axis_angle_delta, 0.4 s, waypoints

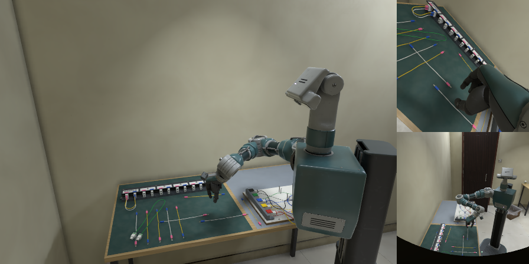R 436 -173 133, 0 0 -100, 74 -68 0, 13, tips 15 27 124, 15 67 125, 7 43 74, -10 40 66, -22 39 60. Base. Camera 142 761 745, 34 -89 -29, -94 -35 -2

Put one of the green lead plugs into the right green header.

position: 10.9 7.9 -0.5; rotation: -0.01 0.00 1.00 20.5; gripper: 1.3; thumb: 0.0 0.0 0.0; index: 0.0 0.0 0.0; middle: 0.0 0.0 0.0; ring: 0.0 0.0 0.0; little: 0.1 0.0 -0.1
base: 0.0 0.0 0.0
